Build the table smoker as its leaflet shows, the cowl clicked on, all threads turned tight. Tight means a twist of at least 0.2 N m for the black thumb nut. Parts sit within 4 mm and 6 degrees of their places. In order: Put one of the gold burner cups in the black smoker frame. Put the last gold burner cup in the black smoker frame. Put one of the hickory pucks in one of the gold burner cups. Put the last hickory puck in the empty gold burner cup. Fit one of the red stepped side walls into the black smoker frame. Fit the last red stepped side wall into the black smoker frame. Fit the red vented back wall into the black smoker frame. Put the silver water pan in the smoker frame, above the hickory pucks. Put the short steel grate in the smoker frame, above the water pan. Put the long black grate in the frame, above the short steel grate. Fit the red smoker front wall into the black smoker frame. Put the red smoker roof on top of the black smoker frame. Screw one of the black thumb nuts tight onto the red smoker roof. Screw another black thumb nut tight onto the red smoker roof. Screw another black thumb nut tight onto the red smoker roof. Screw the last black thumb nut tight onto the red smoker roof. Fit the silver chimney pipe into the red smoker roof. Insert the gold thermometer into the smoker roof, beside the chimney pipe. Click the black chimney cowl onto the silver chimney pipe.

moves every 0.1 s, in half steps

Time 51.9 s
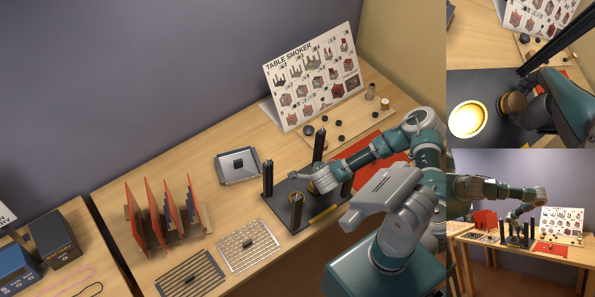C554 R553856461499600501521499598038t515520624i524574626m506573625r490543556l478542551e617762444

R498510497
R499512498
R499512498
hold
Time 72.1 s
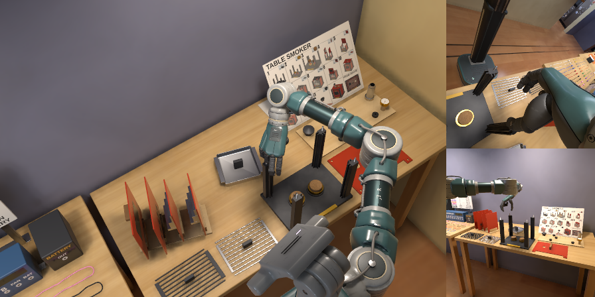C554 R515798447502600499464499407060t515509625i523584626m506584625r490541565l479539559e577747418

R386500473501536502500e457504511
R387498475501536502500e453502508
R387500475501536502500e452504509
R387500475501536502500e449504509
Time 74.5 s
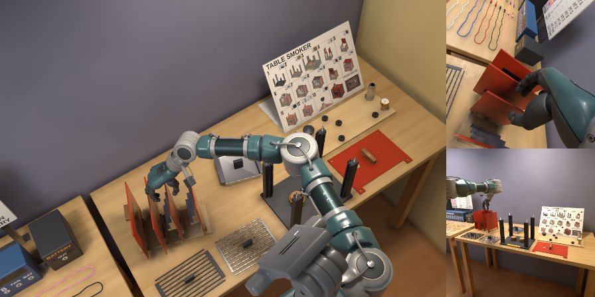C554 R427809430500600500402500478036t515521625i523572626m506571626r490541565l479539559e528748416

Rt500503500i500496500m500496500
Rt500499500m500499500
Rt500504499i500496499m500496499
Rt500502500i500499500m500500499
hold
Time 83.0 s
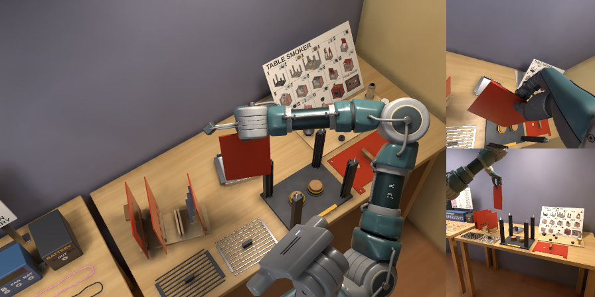C554 R493750439500600504495496600000t515540624i524552626m506553625r490541558l479538554e577698401

R536498501500540500500
R536498501500540500500
R536500501502540499500
R538500500502538499500
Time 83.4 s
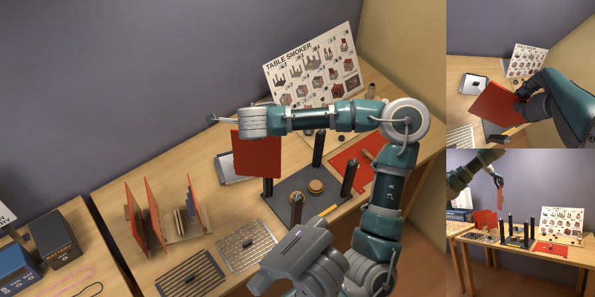C554 R501751440500600504524496597000t515540624i524552626m506553625r490541558l479538554e577696399

R537500498502538499500
R536500501502538499500e495492496
R536500501501540497500e492492495
R536502501501540497500e494496499
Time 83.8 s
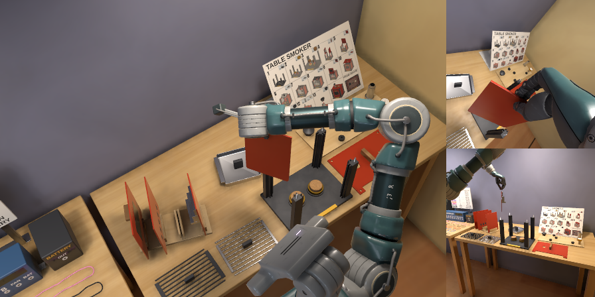C554 R509751440502600504550495586000t515540624i524552626m506553625r490541558l479538554e576695399

R535504499502540499500e497500502
R535506499500538500500e498502501
R533508500500538500500e497502502
R532510501502536499500
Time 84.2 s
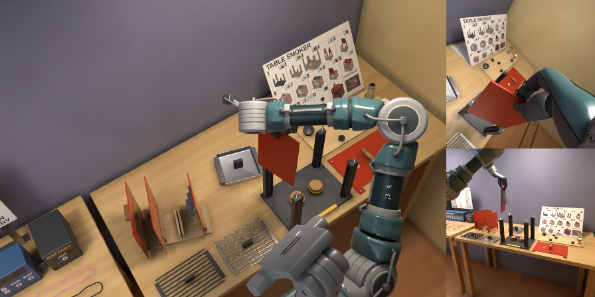C554 R517753441503600504572495569000t515540624i524552626m506553625r490541558l479538554e575695399

R523510499502532499500
R517512496499526498500
R510508496499516498500
R505504497500510500500
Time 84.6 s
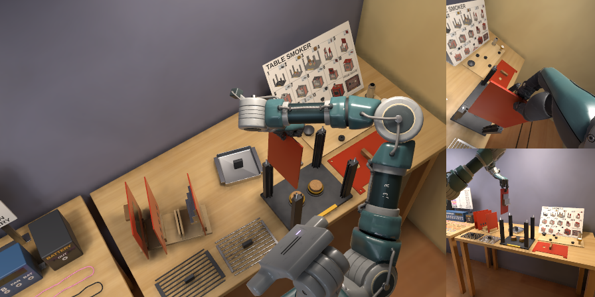C554 R521756441505600503584494554000t515540624i524552626m506553625r490541558l479538554e574696400

R502500496
hold
hold
hold
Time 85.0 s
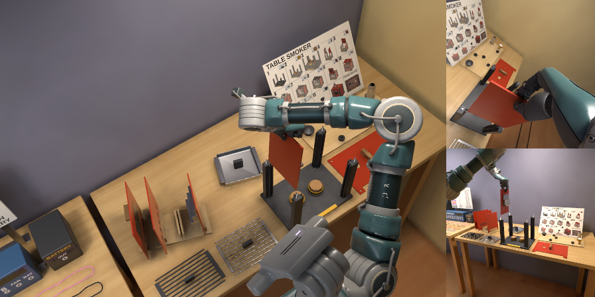C554 R521756441504600503585495552000t515540624i524552626m506553625r490541558l479538554e574696400

R493506497506504494500
R491514496509506492500
R491520496
R495520496503502498500
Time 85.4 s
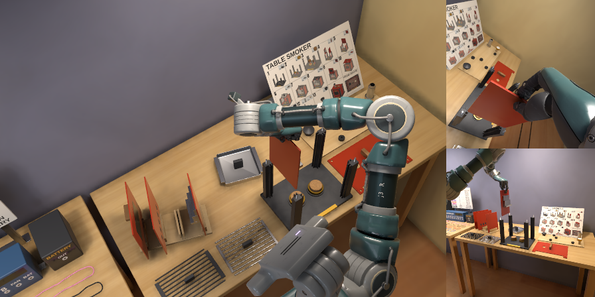C554 R520759442508599507586489550000t515540624i524552626m506553625r490541558l479538554e571696401

R501520494
R501518494
R500512496
R498508497
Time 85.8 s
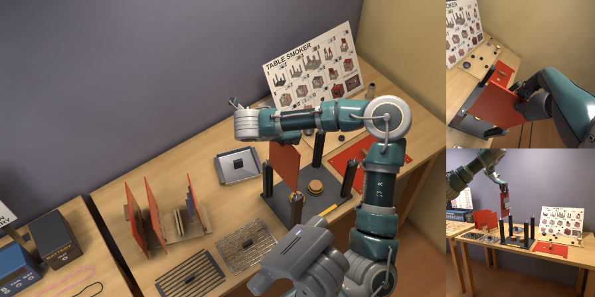C554 R520763441509599507586489549000t515540624i524552626m506553625r490541558l479538554e570697402

hold
hold
hold
R500500496
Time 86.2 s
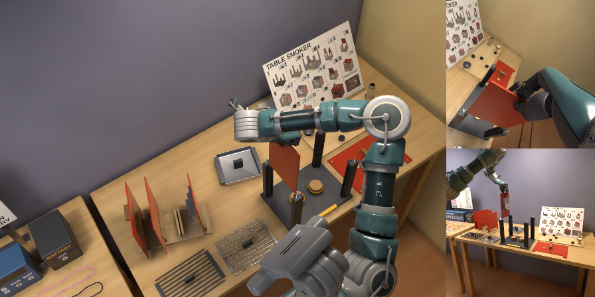C554 R520764442509599507586489549000t515540624i524552626m506553625r490541558l479538554e570698403

R498504497502500496500
R498506497
R498506497
R500506496e494500502
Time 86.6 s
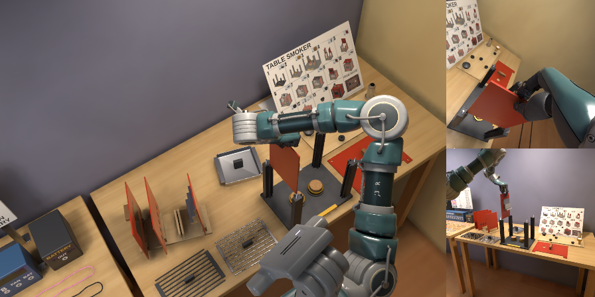C554 R520766442511599508586487549000t515540624i524552626m506553625r490541558l479538554e569698403

R500508496e494500502
R500506496
R500508496
R500506496
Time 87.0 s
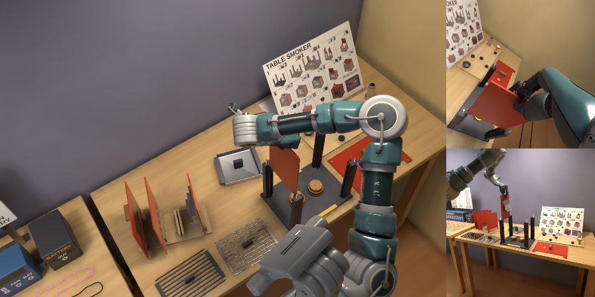C554 R520768441510599508586487549000t514540624i524552626m506553625r490541558l479538554e568698403

R500508496
hold
hold
R498498497
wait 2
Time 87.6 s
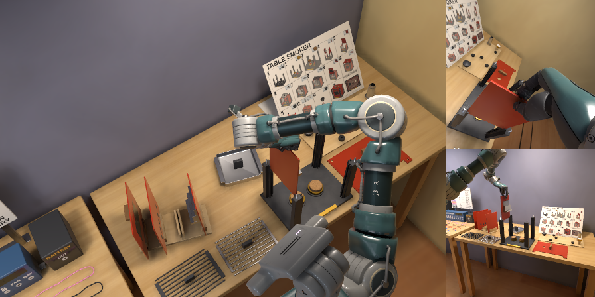C554 R520770441510599508586487549000t515540624i524552626m506553625r490541558l479538554e568699404

R501512497
R501532497
R500552496
R498564497
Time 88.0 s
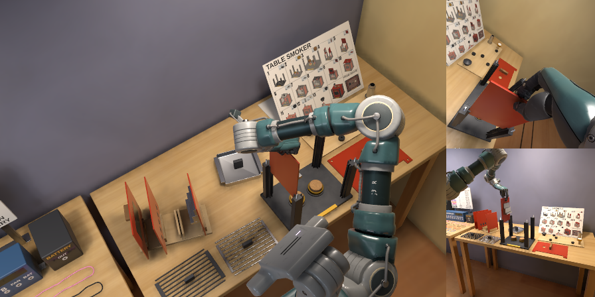C554 R520776441511599508586487549000t514540624i524552626m506553625r490541558l479538554e567701406

R498572497e480528520
R500576496e483542525
R500576496e493556530
R500578496500500500500e490558530
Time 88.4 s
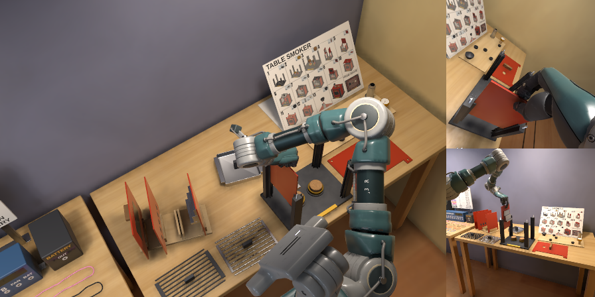C554 R520792441511599508586487549000t514540624i524552626m506553625r490541558l479538554e564710411

R501576497e492562529
R498574497e493562526
R500572496e492560521
R498566494e497560518
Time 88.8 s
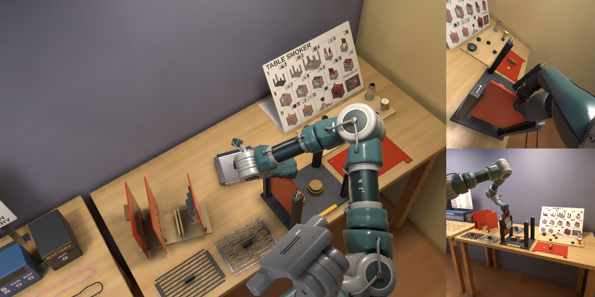C554 R520809442511599508586486549000t514540624i524552626m506553625r490541558l479538554e562722416

R500550496e494548513
R499534498e495530508
R498520497
R500512496
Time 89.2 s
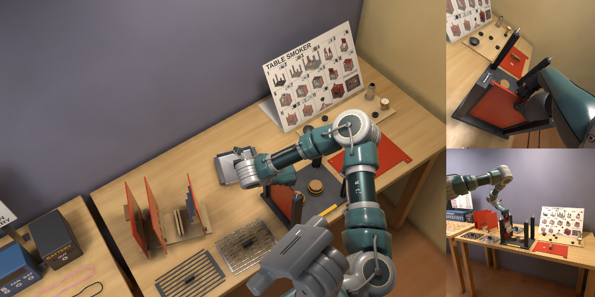C554 R520818441511599508586486549000t514540624i524552626m506553625r490541558l479538554e561729418

hold
hold
Rt505530485i496483492m499486492l500500501
Rt501511497i499494498m500495498l500500501
